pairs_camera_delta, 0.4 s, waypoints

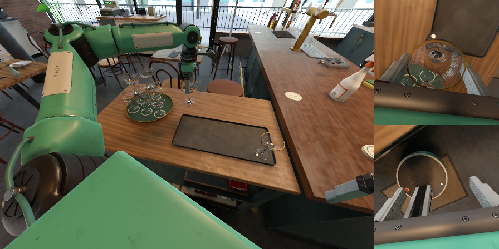R 342 167 226, 1 67 74, 84 39 -37, 110. L 11 -191 615, 2 67 74, -19 73 -66, 88. Base. Camera 563, -1 -67 -74

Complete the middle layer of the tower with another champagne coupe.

R: position x=+0 y=+0 z=+0 | L: position x=-147 y=-49 z=+22 rotation rx=+0.7 ry=+8.8 rz=+10.4 grip=-4 | base forward=+0 left=+0 turn_left=+0.0
